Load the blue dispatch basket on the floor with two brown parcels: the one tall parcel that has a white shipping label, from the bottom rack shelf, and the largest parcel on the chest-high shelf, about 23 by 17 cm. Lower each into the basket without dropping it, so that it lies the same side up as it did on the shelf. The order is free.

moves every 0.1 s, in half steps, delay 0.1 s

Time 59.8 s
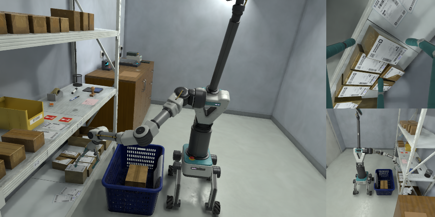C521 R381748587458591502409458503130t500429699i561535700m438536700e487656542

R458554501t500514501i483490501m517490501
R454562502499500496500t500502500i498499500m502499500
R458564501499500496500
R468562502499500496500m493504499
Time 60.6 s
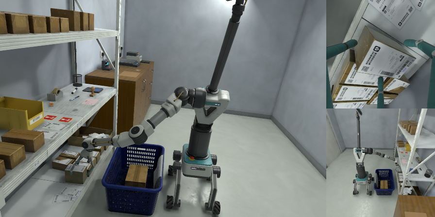C521 R372765587462593502407462504120t500434699i557533700m442533699e478663557

hold
hold
hold
Rt500503500i498499500m503498500
Rt500509500i493496500m507496500
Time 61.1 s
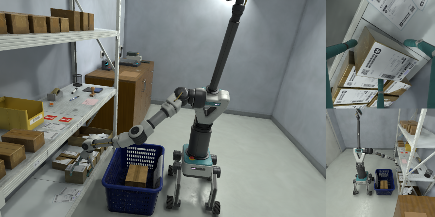C521 R371767587462593501407462504120t500434699i557533700m442533699e478664559

Rt500512500i490494500m511494500
Rt500512500i490494500m511494500
Rt500512500i490494500m511494500
Rt500499500i490494500m500499500
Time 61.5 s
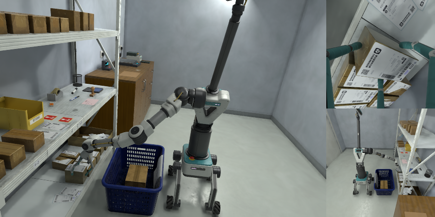C521 R371767587462593502407462504096t500446699i547527700m453527699e478664559

Rt500501500i499500500m501499500
Rt500505499i494497499m508496499
Rt500513499i487493498m516491499
Rt500515499i482490498m520489498
hold
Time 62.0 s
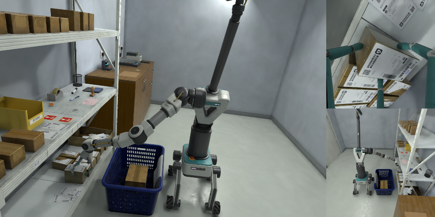C521 R371767587462593501407462504089t500449699i543524699m454526699e478664559

Ri482491498m519491498
Rt500511499i482492498
hold
Ri482493498
hold
hold
Rm520492498
hold
hold
R502492501
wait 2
Ri481494498m520493498
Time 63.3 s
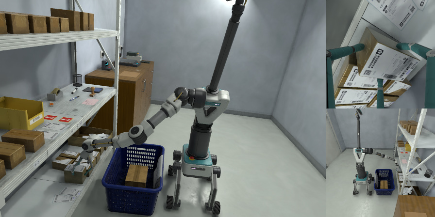C521 R371767587463593501407463504086t500452699i542523700m455525699e478664559

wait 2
R506472502e496488491
R515452500
R538438498
R566434495
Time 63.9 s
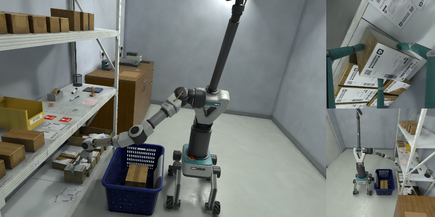C521 R372765587463593501407463504086t500452699i542524700m455526699e478662557

R589438493i480494497m521493497
R600438492
R600432492e563472422
R597426493e559466427
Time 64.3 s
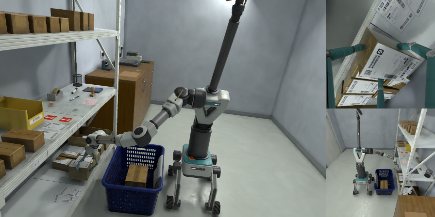C521 R383756585462593501407462504086t500453699i542524700m456526699e486659545

R600426492e561462429
R610430493e570466432
R625444490t500509499i479495497e584472436
R641460493e595480439
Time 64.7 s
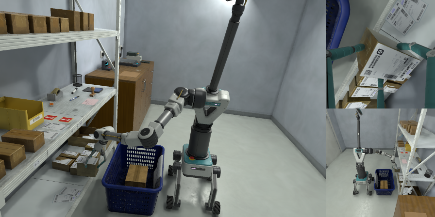C521 R397745584462593501408462504086t500453699i542524700m456526699e496653533

R652476498e602486445
R656484507e604492454
R656492522e599500465
R655494534
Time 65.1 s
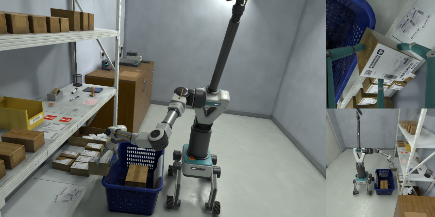C521 R419741583462593501408462504086t500453699i542525700m455526699e511650524

R654500544
R652502550
R651502554t500507499i480495497m521493497e583524498
R649502555e582524502
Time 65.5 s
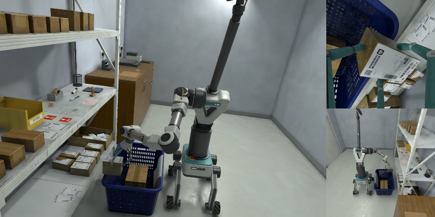C521 R443741589462593501408462504086t500453699i542525700m455526699e526652521

R643500553e579522505
R633500551e580524509
R616500544e572522511
R594500536e559518512
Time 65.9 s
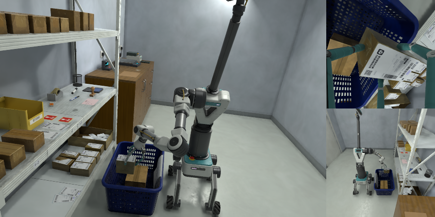C521 R465742597462593501408462504086t500453699i542525700m455526699e539656521

R562498525t500507500i479495497m521494498e539510509
R535498516e522504504
Ri480495497
R505496504
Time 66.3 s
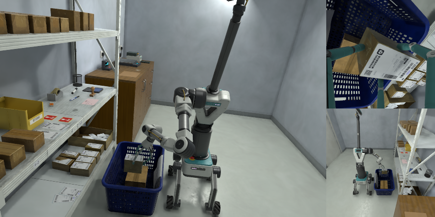C521 R476743601462593501407462504086t500453699i542525700m455526699e546658523

Rm522494497
Ri479495497
Rt500506499
Ri480496497
R500498500
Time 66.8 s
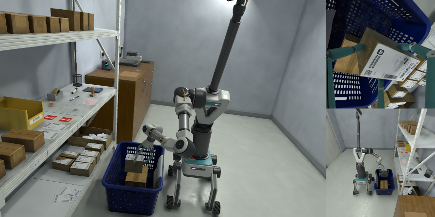C521 R477743602463593501407463504086t500453699i542525700m455527699e547658523

Rt500506500
R500500500i479495497
hold
Rm522494498
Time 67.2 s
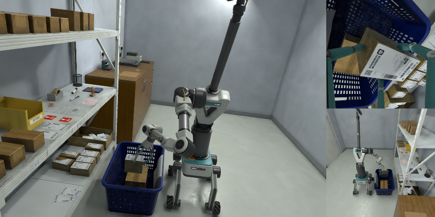C521 R477743601463593501407463504086t500453699i542525700m455527699e547658523

R502496501
Ri479496497
Rt500505500m522494497
R502508501
R502532501
R504564501e508522515
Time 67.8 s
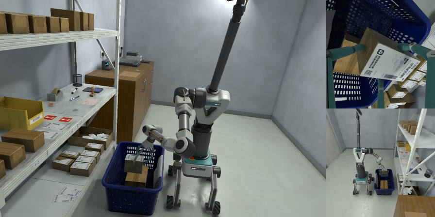C521 R477743601463593501407463504086t500453699i542525700m455527699e547659523

R504594501e511532522
R504616501e509540527
R504628501e509546534
R506636502e507548537
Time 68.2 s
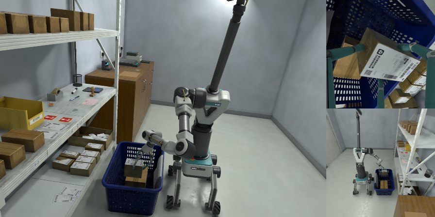C521 R477756601463593501407463503086t500453699i542525700m455527699e548663526

R506638502e502550540
R506638502
R504638501499502502500
R504638501
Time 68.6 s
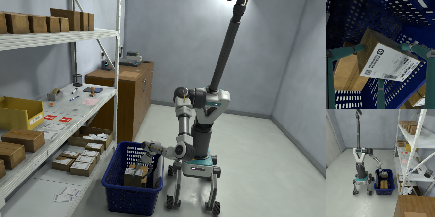C521 R477777601463593501407463503086t500453699i542525700m455527699e549671532

R504638501e508562560
R506630502e506558562
R506616502e501552558
R504594501i480496497e495540548
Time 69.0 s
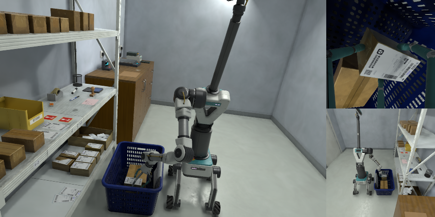C521 R478799601462593502407462504086t500453699i542525700m455527699e550680541

R502568501e498532539
R502550501e503526534
R502538501i479496497e509522529
R502528501e508518525
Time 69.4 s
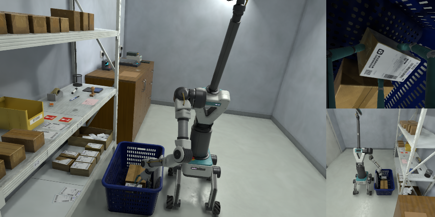C521 R478812601462593502408462504086t500453699i542525700m455527699e550686548

Re506510516
Ri480496497
hold
hold
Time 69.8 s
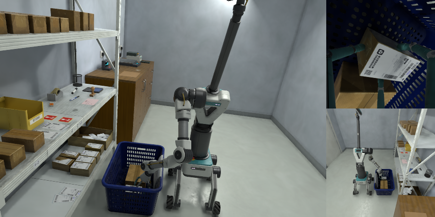C521 R478816601462593502408462504086t500453699i542526700m455527699e551688551

hold
R502498501500500500500t500502500i489498499m511497499
Rt500499500i499500500m500499500
Ri501500500m499500500
Rt500498500i501501500m499501500
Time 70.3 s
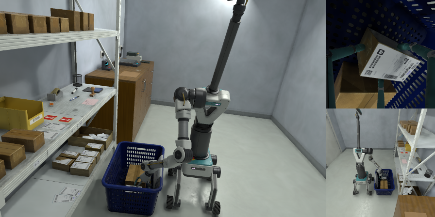C521 R478816601463593502407462504087t500453699i543526700m455527699e551688551

Rt500498500i501501500m499501500
Rt500497500i502502500m498502500
Rt500490500i507504500m493504500
Rt500488500i509504500m491505500
Rm494503500
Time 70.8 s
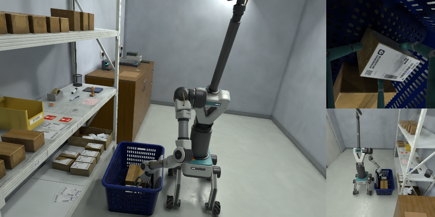C521 R478816601462593502407462504102t500445699i548529700m449530700e551688551

Ri503501500m499500500
Rm502498500
hold
R502484501
R506462500
R510436501
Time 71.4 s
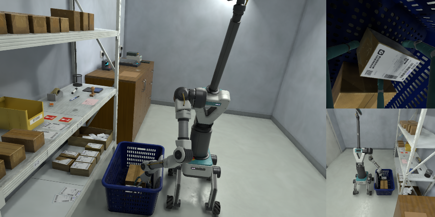C521 R478816601462593502407462504110t500439699i553531700m446531700e551688551

R513416499
R512398501
R508380500e528454452
R504366501e523450446
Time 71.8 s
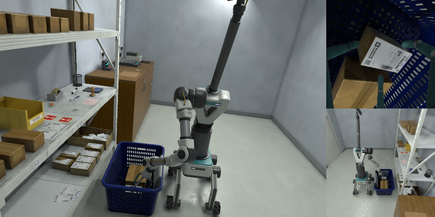C521 R480805601462593502407462504110t500439699i553531700m446531700e556684547

R500354500e515446444
R498350501
R496346501
R494344500e502448453
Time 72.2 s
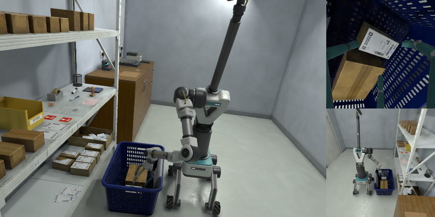C521 R480785601462593502407462504110t500439699i553531700m446531700e559676539

R496344501e496448453
R494348500e487450455
R496354501
R496368501
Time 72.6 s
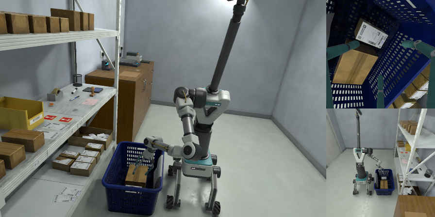C521 R479761601462593502407462504110t500439699i553531700m446531700e560669532

R498388501
R499418502
R499450502
hold
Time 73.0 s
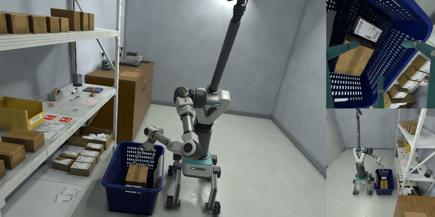C521 R478743601462593502407462504110t500439699i553531700m446531700e558664528

hold
hold
hold
hold
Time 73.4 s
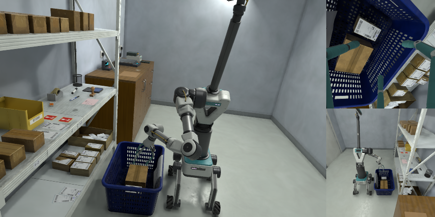C521 R478740601462593502407462504110t500439699i553531700m446531700e558663528

hold
hold
hold
hold
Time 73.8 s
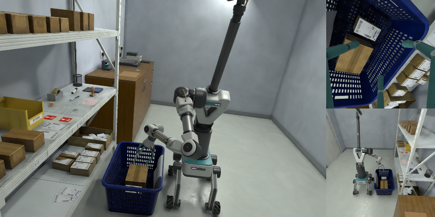C521 R478740601462593502407462504110t500439699i553531700m446531700e558663528

hold
hold
hold
hold
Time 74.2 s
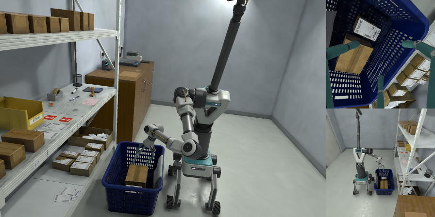C521 R478740601462593502407462504110t500439699i553531700m446531700e558663528

done
